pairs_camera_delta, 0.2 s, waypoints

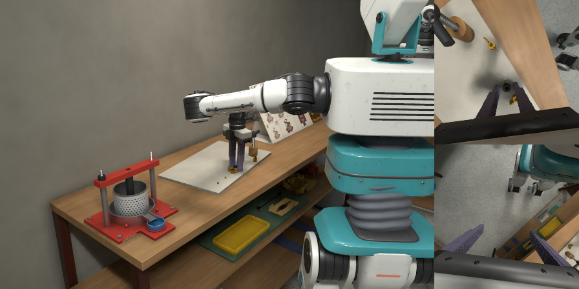R 671 -174 1286, 0 93 36, -100 -2 5, 128. L 77 88 1513, -1 93 36, 56 30 -77, 40. Base. Camera 645, 0 -93 -36

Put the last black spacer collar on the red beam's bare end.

R: position x=-1 y=-1 z=+0 | L: position x=+0 y=-5 z=-2 rotation rx=+0.0 ry=-0.2 rz=-0.1 grip=-40 | base forward=+0 left=+0 turn_left=+0.0
